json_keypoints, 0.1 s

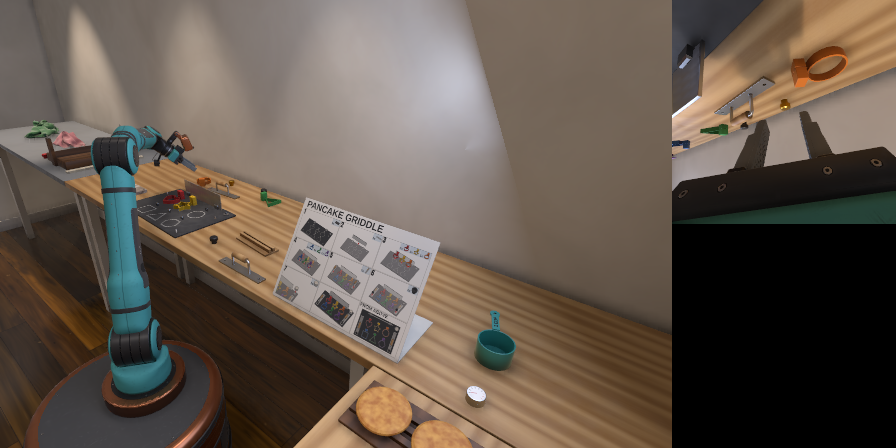R 697 503 111, 64 -36 -68, 49 87 0, 40. Base. Camera -375 -1085 695, 74 52 -43, 58 -81 3
{"arm": {"points": [620.1, 546.5, 192.9, 682.0, 477.0, 111.4, 711.4, 529.1, 111.2]}, "base": [0.0, 0.0, 0.000]}

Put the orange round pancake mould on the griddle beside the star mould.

{"arm": {"points": [644.9, 590.6, 180.8, 694.1, 509.2, 101.7, 732.8, 554.8, 101.6]}, "base": [0.0, 0.1, 0.000]}
